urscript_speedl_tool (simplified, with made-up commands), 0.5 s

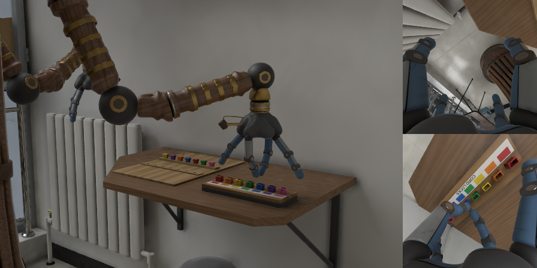R 171 352 1410, 0 100 1, 63 0 78, 5, tips 0 -12 179, 137 0 165, 0 12 178, -137 0 164. L -455 257 1986, 0 100 0, 88 0 -48, 195, tips 0 110 179, 110 0 179, 0 -110 179, -110 0 179. Camera 432, 0 17 99, 100 0 0

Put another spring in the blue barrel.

right: speedl(in_tool([-0.017, -0.008, 0.019, 0.02, 0.00, -0.02]), a=5)
right: rq_move(255)
right: set_thumb([0.000, 0.000, 0.000])
right: set_index([0.000, 0.000, 0.000])
right: set_middle([0.000, 0.000, 0.000])
right: set_ring([0.000, 0.000, 0.000])
left: speedl(in_tool([0.000, 0.000, 0.000, 0.00, 0.00, 0.00]), a=5)
left: rq_move(0)
left: set_thumb([0.000, 0.000, 0.000])
left: set_index([0.000, 0.000, 0.000])
left: set_middle([0.000, 0.000, 0.000])
left: set_ring([0.000, 0.000, 0.000])
